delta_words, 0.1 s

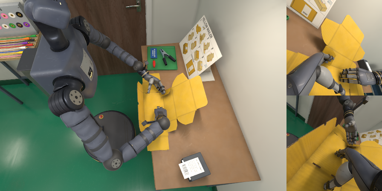R 54 1035 436, 1 100 3, -7 -3 100, 96, tips 15 -9 123, 21 106 124, 4 106 126, -13 106 122, -28 104 102. L 52 970 604, 11 24 -96, -91 -36 -20, 96, tips 15 12 123, 21 -104 125, 4 -107 125, -13 -106 122, -28 -103 103. Base. Camera 1901, -3 86 51, 100 4 0

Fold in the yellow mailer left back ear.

R left 3 down 9 near 2 tipnear 1 tipleft 1t500502500i500500500m501498501 L left 7 up 10 away 15 tipnear 1 tipleft 12t500500500i500498499m500500500r501499500l500499500 B500500500
